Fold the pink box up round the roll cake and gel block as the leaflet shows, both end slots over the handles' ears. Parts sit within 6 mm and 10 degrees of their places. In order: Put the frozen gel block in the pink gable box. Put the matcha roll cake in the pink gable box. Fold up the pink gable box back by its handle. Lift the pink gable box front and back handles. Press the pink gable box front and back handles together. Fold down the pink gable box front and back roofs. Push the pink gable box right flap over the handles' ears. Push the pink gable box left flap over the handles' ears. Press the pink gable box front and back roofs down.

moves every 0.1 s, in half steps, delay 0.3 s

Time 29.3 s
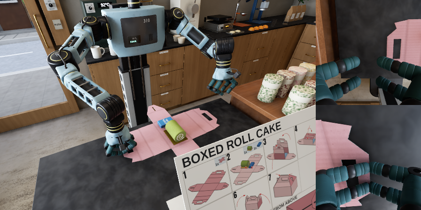C536 R457630354500600500409500459000t519496606i519506608m481506607r481495606e403557405 L570605413508598481409500459023t519519610i519480609m481480609r481520609e574577496

R502478503t500500499i500496496m500496496r500503498 L484500491504498502500e496490479
R504460502500496500500t500491502i500506500m500506500r500493501 L468506478511498505500e493478457
R507448503500494500500t500486503i500512501m500513501r500486502 L446514459521496510500e482466426
R507450503500494500500i500512501r500487502 L430528446528494513500e462466403
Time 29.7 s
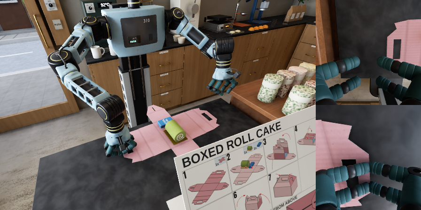C536 R457628354500600500409500458000t519495606i519506608m481506608r481495607e402557405 L569606413508598483409500459023t519519610i519480609m481480609r481520609e573576495

R505464504500494500500t500493501i500509501m500509501 L435550450525494512500e452482414
Rt500497500 L451568463518496509500
Rr500498500 L471570481511498505500
L487558494
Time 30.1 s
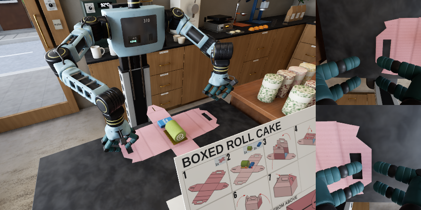C536 R458622354500600500410500456020t519482609i519518609m481518609r481482609e402554405 L560610406502600495410500457023t519519610i519480609m481480609r481520609e569572483

L496536501
hold
R501498502 L499506503
hold
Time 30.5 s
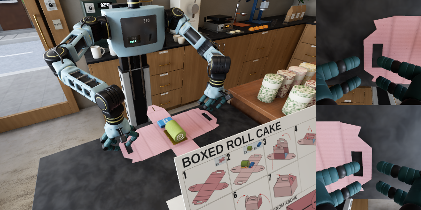C536 R458621354500600500411500455023t519481609i519519609m481520609r481481609e401554405 L557620403500600501410500456023t519519610i519480609m481480609r481520609e565573479

hold
hold
hold
hold
R502498503
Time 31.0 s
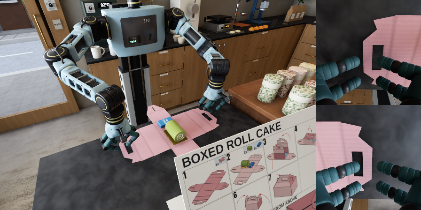C536 R459621354500600500411500455023t519481609i519520609m481520609r481481609e402554405 L557621403500600500410500456023t519519610i519480609m481480609r481520609e565574479

R503500505 L502500503
hold
hold
R499498503
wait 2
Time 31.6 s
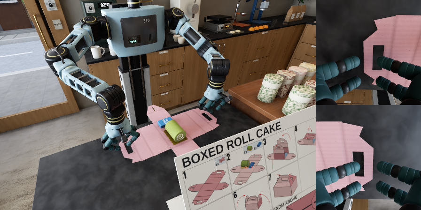C536 R459621354500600500411500455023t519481609i519520609m481520609r481481609e402554405 L557621403500600500410500456023t519519610i519480609m481480609r481520609e565574479

R498512504 L498514504
R496528505 L498528504
R497542507500502500500 L498542504
R498548504 L498548504
R498542504 L499544503
R498534504 L499534503
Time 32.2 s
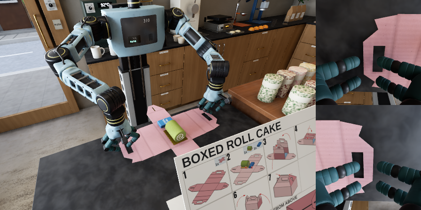C536 R459625355500600500411500455023t519481609i519520609m481520609r481481609e402555405 L557624403500600500410500456023t519519610i519480609m481480609r481520609e564575480

R501520504 L499520503
R499510503 L499510503
Lt500501500
hold
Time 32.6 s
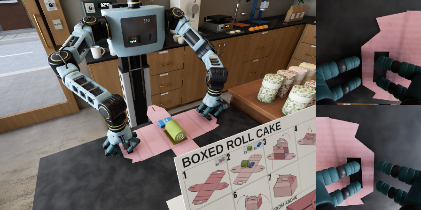C536 R458631355500600500410500456023t519481609i519519609m481520609r481481609e403557405 L557630403500600500410500456022t519519609i519480609m481480609r481520609e563576480

Lt500501500
hold
Rt500505500i500495500m500495500r500505500 Lt500495500i500505500m500505500r500495500
hold
Lt500495500i500505500
Rt500504501i500496501m500496501r500504501 Lt500495501i500505501m500504501r500496501
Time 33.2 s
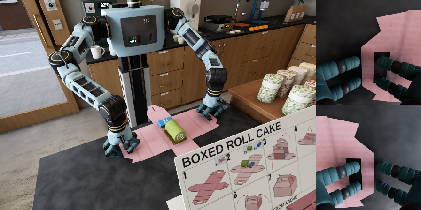C536 R458631355500600500410500456022t519481609i519519609m481519609r481481609e403558405 L557631403500600500410500456022t519519609i519481609m481481609r481520609e563576480

R499502503t500504501i500496501m500496501r500504501 Lt500496501i500504501m500504501r500496501
Rt500504501i500496501m500496501r500504501 Lt500496501i500504501m500504501r500496501
Rt500501500i500495500m500495500r500505500 Lt500500501i500499500m500500501r500495500
Ri500499499m500499499r500501499 Lt500500499r500495500
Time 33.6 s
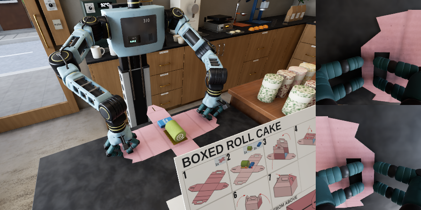C536 R459631355500600500410500456011t519487609i519514609m481514609r481486609e403558405 L557631403500600500410500456009t519512609i519487609m481487609r481514609e563576480

Rt500504497i500495496m500495496r500505496 Lt500497498i500505497m500505497r500496497
Rt500507495i500491493m500491493r500510493 Lt500494496i500510494m500510494r500492494
Rt500508494i500488491m500488491r500512491 Lt500492495i500514491m500513491r500489491
Lt500492494i500513491
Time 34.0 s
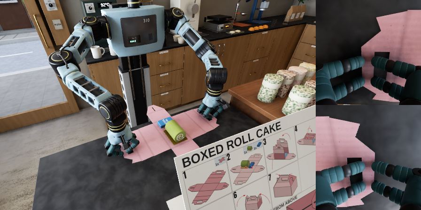C536 R459631355500600500410500456008t519488610i519512610m481512610r481488610e404558405 L557631403500600500410500456009t519511609i519486609m481487609r481511609e563576480

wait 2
R499488503 L499488503
R502470503 L498470501
R509440506 L492442498
R517418511 L482418495
R529406519 L469406489e491476472
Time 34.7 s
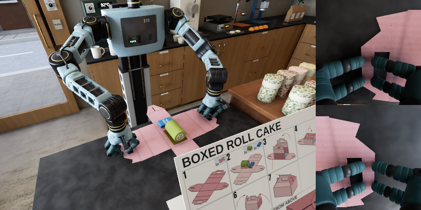C536 R459630355500600500410500456008t519488609i519512609m481512609r481488609e403557405 L557629403500600500410500456008t519511609i519487609m481487609r481511609e564576480

R542404523 L457404483e484472462
R555410528 L445410475e482462455
R565418533500500500500 L434418470e478456450
R574428539 L425430463e469454446
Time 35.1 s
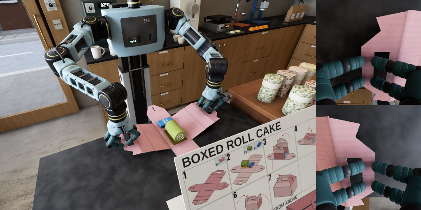C536 R462616357500600500410500456008t519488609i519512609m481512609r481488609e402552404 L553616402501600500410500456008t519511609i519487610m481487609r481511609e564572477

R582440544 L417440462e462450443
R590454548 L412454458e452454443
R593466549 L410466459
R582480544 L421480464t500493495i500514489m500514489
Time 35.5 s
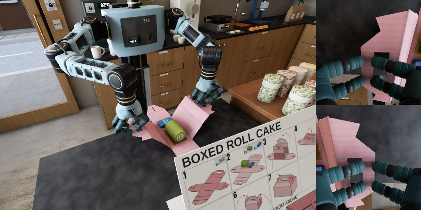C536 R473604362500600500410500456008t519488609i519513609m481513609r481488609e407548403 L542604396500600500410500456008t519511608i519487610m481487610r481511609e560565469

R563490533 L439490473
R524496515 L476494492
R485498496 L514498510
R451504480 L549504527
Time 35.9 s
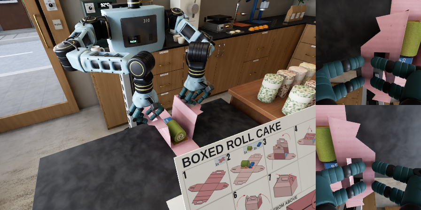C536 R486600368500600500410500456008t519488609i519513610m481513610r481488609e417547402 L529600390500600500410501456008t519511608i519487610m481487610r481511609e552560462

R431512469 L570512537
R421522464 L578524542
R421532464 L578532542
R434534470 L564534534
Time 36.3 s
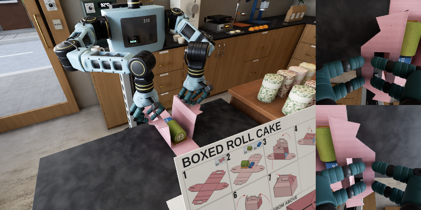C536 R481601366500600500410500456008t519488609i519513610m481513610r481488609e413547402 L534601392500600500410500456008t519511608i519487610m481487610r481511609e556561464

R450530478 L549530527
R471518488 L528520517
Lt500493495r500489493
R493502500 L506502506
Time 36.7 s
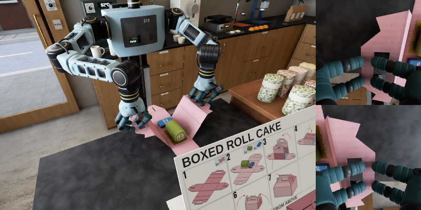C536 R470606361500600500410500456008t519488609i519513610m481513610r481488609e406549403 L545606398500600500410500456008t519511608i519487610m481487610r481511609e563564471

hold
hold
Rt500507495i500487490m500487490
L499498503
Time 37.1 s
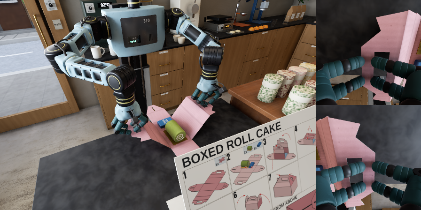C536 R468607360500600500410500456008t519488609i519513610m481513610r481488609e405549403 L547607399500600500410500456008t519511609i519487610m481487610r481511609e564565472

hold
Rt500504498i500493495m500493495r500506496 Lt500496497i500507495m500507495r500494496
Rt500501500i500501500m500501500r500501500 Lt500500499i500500501m500500501r500500499
Rt500498500i500502500m500502500r500498500 Lt500502500i500498500m500498500r500502500
Rt500495500i500505500m500505500r500495500 Lt500505500i500495500m500495500r500505500
Rt500492500i500507500m500507500r500492500 Lt500508500i500492499m500492499r500509500
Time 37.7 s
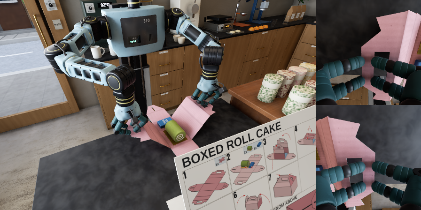C536 R468607360500600500410500456008t519488609i519513610m481513610r481488609e405549403 L547607399500600500410500456008t519512609i519487610m481487610r481512609e564565472

Li500494499
Lt500504500m500497499
Li500499500m500499500r500502500
R499490503 L499490503
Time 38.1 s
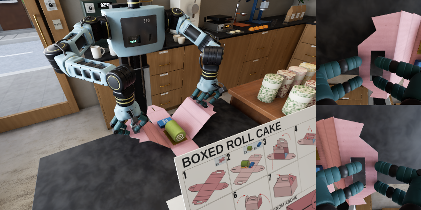C536 R468607360500600500410500456021t519481609i519519610m481519610r481482609e405549403 L547607399500600500410500456021t519519609i519481609m481481609r481519609e564565472

R499476503 L499476503
R498456501 L502456503
R494438499 L506438506e513464494
R492432498 L509434506e518452495
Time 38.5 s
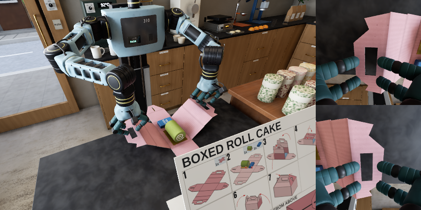C536 R468606360500600500410500456024t519480609i519520610m481520610r481480609e404549403 L547606399500600500410500456024t519520609i519480609m481480609r481520609e564564472

R490438499 L510440508e517456496
R494456502 L507456507e512464497
R496474501 Le505482497
hold
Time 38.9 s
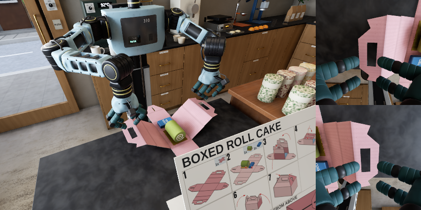C536 R467596359500600500410500456024t519480609i519520610m481520610r481480609e404545403 L548596399500600500410500456024t519520609i519480609m481480609r481520609e567558472

hold
hold
hold
Lt500502503i500499503m500499503r500501503
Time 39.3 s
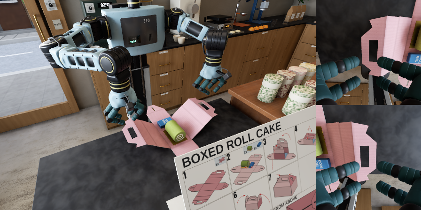C536 R467593359500600500410500456024t519480609i519520610m481520610r481480609e403544403 L549593399500600500410500456024t519520609i519480609m481480609r481520609e568556472

Lt500511513i500489513m500489513r500511513
Lt500526521i500472521m500472521r500528521
Lt500536518i500461518m500461518r500539518
Lt500533509i500466510m500466510r500534510
Li500481503m500481503r500519503
Lt500509499i500490499m500490499r500510499
